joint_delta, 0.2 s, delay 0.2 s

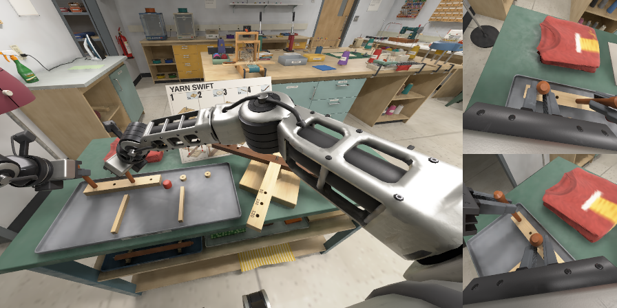R joints 88 -15 -108 56 -97 33 22, 520 247 95, 36 57 -73, 85 -53 0, 13. L joints 46 72 -53 106 -125 55 35, 525 366 95, 63 -2 -78, -4 -100 0, 13. Torso joints 404. Base. Head -13 43. Camera 121 -18 463, 72 -16 -68, -22 -98 0

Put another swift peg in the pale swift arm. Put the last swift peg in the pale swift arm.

R521507514515510516501487 L513504508507514518494487 B500500500 E500500
